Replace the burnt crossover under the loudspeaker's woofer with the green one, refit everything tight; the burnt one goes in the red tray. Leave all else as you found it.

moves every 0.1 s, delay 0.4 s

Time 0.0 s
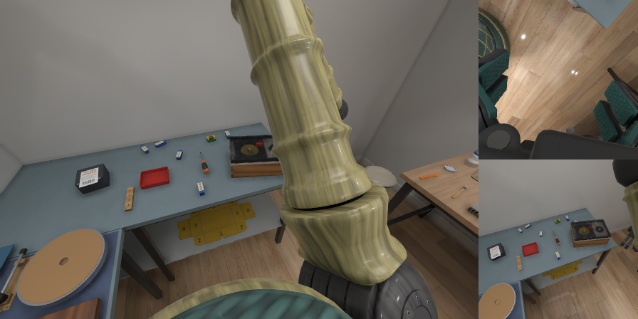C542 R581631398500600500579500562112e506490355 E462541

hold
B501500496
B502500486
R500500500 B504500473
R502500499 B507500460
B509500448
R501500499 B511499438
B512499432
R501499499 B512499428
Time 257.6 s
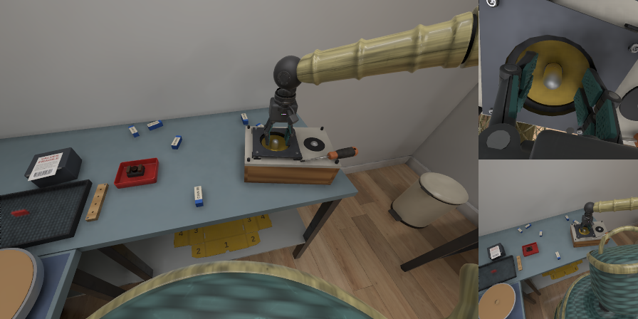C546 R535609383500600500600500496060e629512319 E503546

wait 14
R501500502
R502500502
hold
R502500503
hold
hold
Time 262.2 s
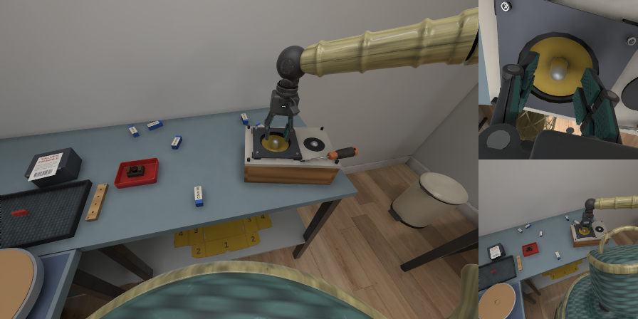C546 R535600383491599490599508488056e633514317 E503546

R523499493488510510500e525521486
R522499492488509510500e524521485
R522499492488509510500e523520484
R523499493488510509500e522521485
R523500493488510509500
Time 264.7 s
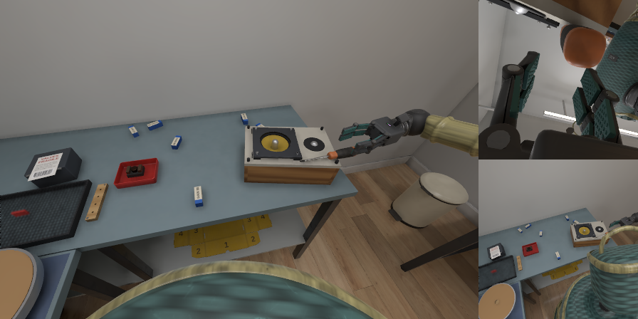C546 R593602366403509476524503403056e681564269 E503546

hold
hold
hold
hold
R498499500
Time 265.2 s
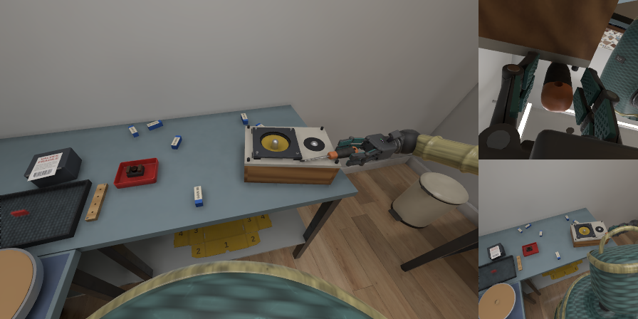C546 R593611366402504479521500402056e681566270 E503546

hold
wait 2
R499499500500500500460
R499499500500500500460
R499500500500500500460
R500500500500500500469
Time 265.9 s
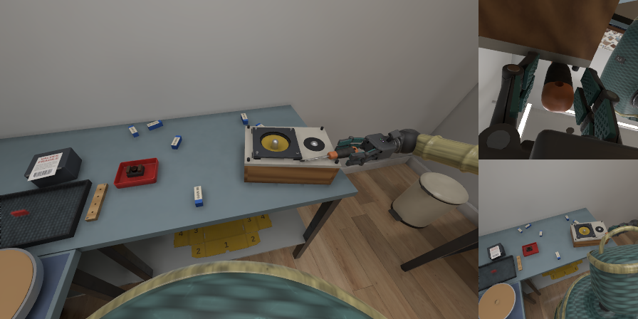C546 R593610366402504479521500402056e681566270 E503546

hold
hold
R499490500501500495500
R498474500502500488500
R497463500504500483500
R495464500504500482500
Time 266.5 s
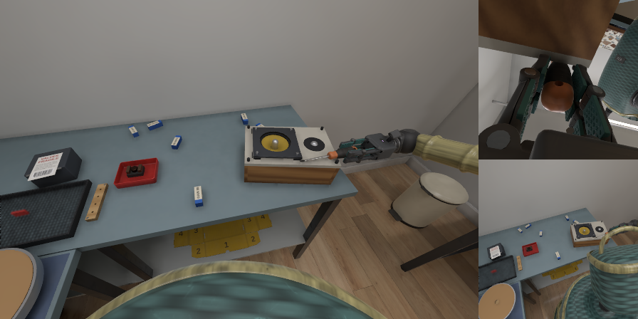C546 R593610366402504479521500402031e681566270 E503546

R494469501504500482500
R493472501503499483500
R491473501503499483500e497482501
R489474501504500482500
R488474500504500482500
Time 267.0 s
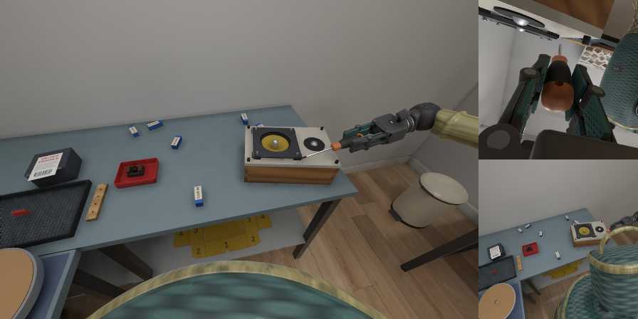C546 R592595366408533481520500402031e681557264 E503546

R487475500504500482500
R485477500504500482500
R483478500504500483500
R482479499503499483500
R481481499503500482500e485469513
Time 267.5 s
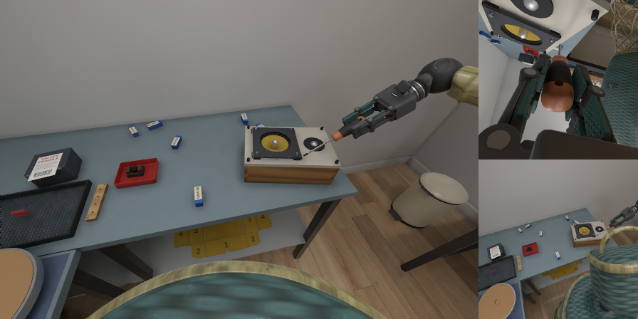C546 R586581367424563484521500402031e678545266 E503546

R480483499504500482500
R479484498504500482500
R479485498504500482500
R477487498504500482500
R477489498504500482500
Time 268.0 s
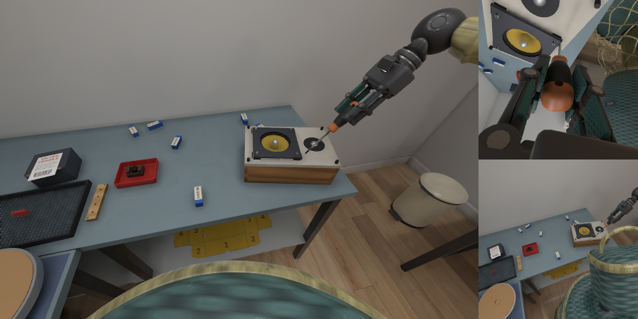C546 R577570366449585489521500402031e671528271 E503546

R477491498503500482500e470463515
R476493498503499482500e468465516
R476495498504499483500
R481497498503500487500
hold
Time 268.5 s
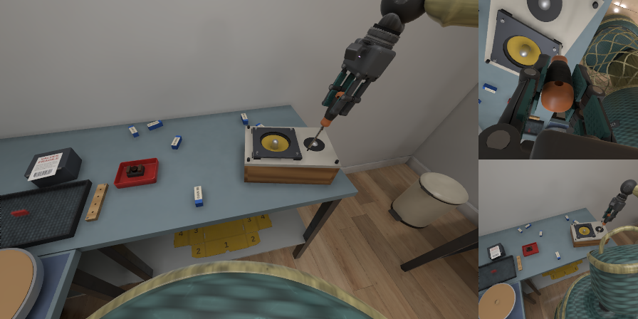C546 R566565365478597496521500402031e660511277 E503546

R499499500500500499500
R502500500500500500500
hold
R489498499500496500500
R475497497500488500500e490496512
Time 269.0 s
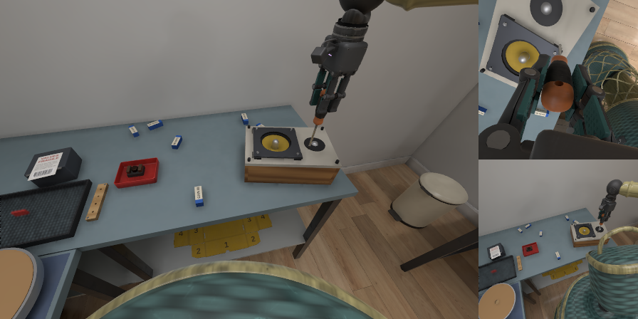C546 R558563365500600500521500402031e645495283 E503546

R474497497500476500500e492501515
R485498498500462501500e502511513
R497499499500454501500e510519511
R502500499500451501500
R501500500500450500500e509520510
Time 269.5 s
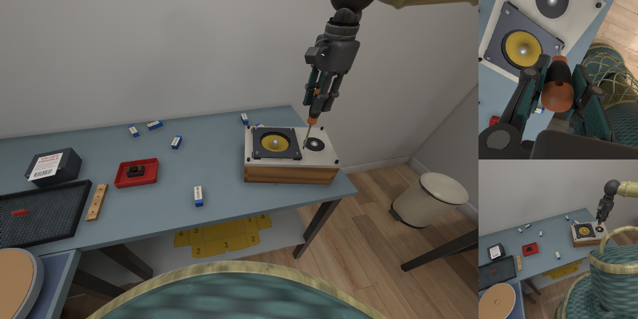C546 R550562364500600500539500408031e642494287 E503546

R499499500500450500500
R499500499500450500500e507518511
R500500499500451500500
R500500500500450500500e506517510
R500499500500450500500
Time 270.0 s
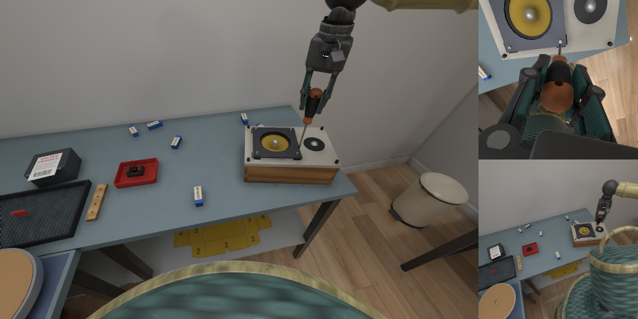C546 R550561363500600500594500465031e646502291 E503546

R500500500499451500500e504517510
R500500500499451500500
R500500501500450501500e504516508
R500499500500450501500
R500500500500451500500e503515508
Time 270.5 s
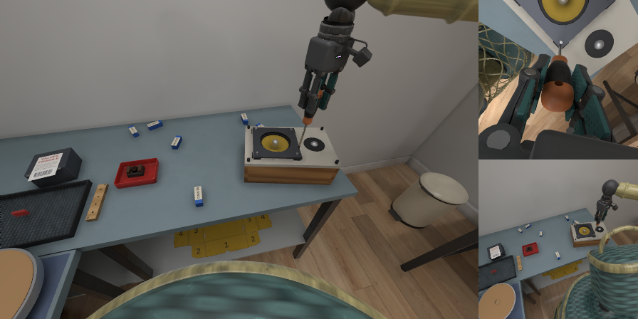C546 R550562363500600500584500555031e650511296 E503546

R499500500500450500500
R499500501500451500500e502514508
R500499500500450501500
R500500500500462500500
R499500500500481500500
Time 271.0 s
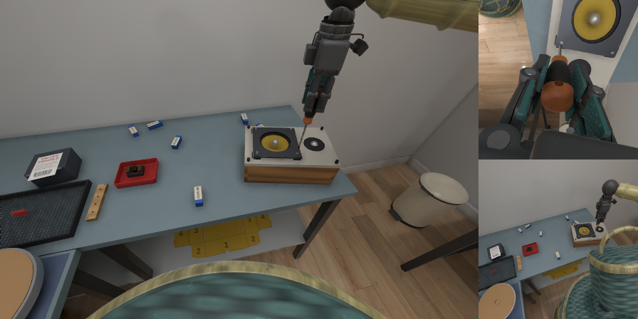C546 R550562364501600500506500600031e651520301 E503546

hold
hold
hold
hold
R500506502e502506502
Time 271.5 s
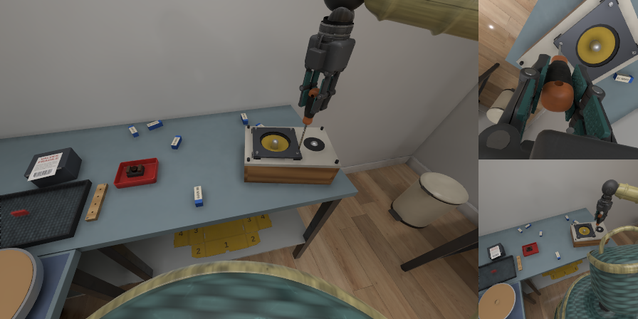C546 R550562364501600500445500584031e652525304 E503546

R501512503e503509503
R501514502
R500511500
R499506499
hold
hold
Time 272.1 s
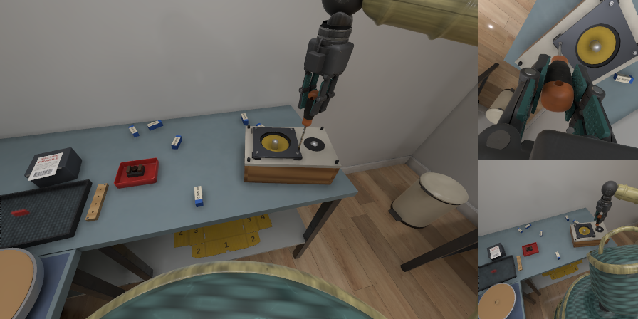C546 R550564364501600500445500584031e653527304 E503546

R500502500
R499503500500503500500
R499503500500521500500
R499503500500541500500e499492495
R500503499500551500500
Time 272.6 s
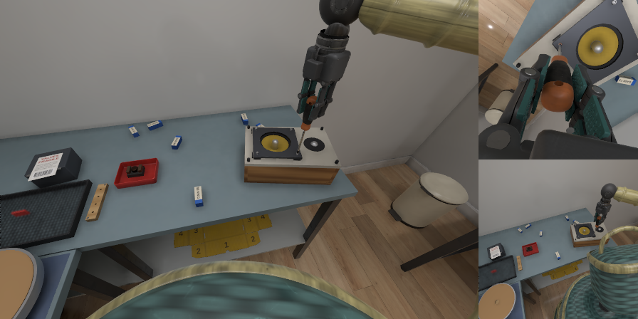C546 R550568365500600500445500584031e653528305 E503546

R499503499500553500500e499489494
R499503500500552499500
R499503500500552499500e497487494
R499503500500553499500
R500503500500553500500e497487493
